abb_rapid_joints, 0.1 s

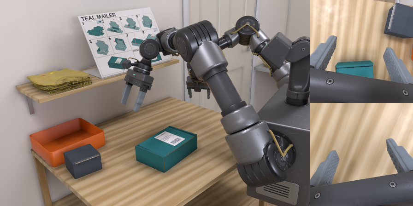R joints 134 20 -138 99 -77 17 42, 568 -355 155, 16 -43 -89, -94 -34 0, 80. L joints 146 -9 -144 74 -81 50 32, 569 185 304, 16 44 -88, 94 -34 0, 80. Torso joints 569. Camera -114 964 714, 55 -75 -37, -82 -57 -6
T_ROB_R: MoveAbsJ [133.9,20.2,-138.2,98.8,-76.9,16.7,42.3], vmax, fine, tool0;
T_ROB_R: g_MoveTo 80.5;
T_ROB_L: MoveAbsJ [145.8,-9.1,-143.6,74.0,-80.6,49.6,31.8], vmax, fine, tool0;
T_ROB_L: g_MoveTo 79.6;
Set_torso [569.4];

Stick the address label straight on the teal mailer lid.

T_ROB_R: MoveAbsJ [133.9,20.1,-138.2,98.9,-76.9,16.5,42.5], vmax, fine, tool0;
